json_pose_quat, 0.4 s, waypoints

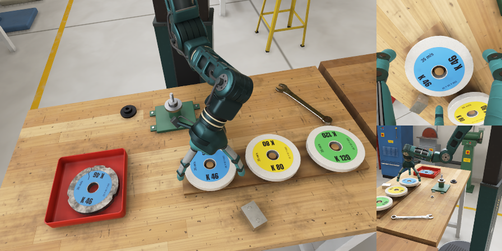R 483 137 76, 0 0 -100, -62 78 0, 148, tips 0 -93 148, 80 46 148, -80 46 148. Base. Camera 862 175 697, -62 -14 -77, -11 99 -9
{"arm": {"position": [0.483, 0.137, 0.076], "rotation": [0.002, 0.328, -0.945, -0.001], "gripper": 0.148, "thumb": [0.000, -0.093, 0.148], "index": [0.080, 0.046, 0.148], "middle": [-0.080, 0.046, 0.148]}, "base": [0.000, 0.000, 0.000]}

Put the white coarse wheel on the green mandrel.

{"arm": {"position": [0.482, 0.137, 0.051], "rotation": [0.001, 0.328, -0.945, -0.001], "thumb": [0.000, -0.092, 0.147], "index": [0.080, 0.046, 0.147], "middle": [-0.080, 0.046, 0.147]}}
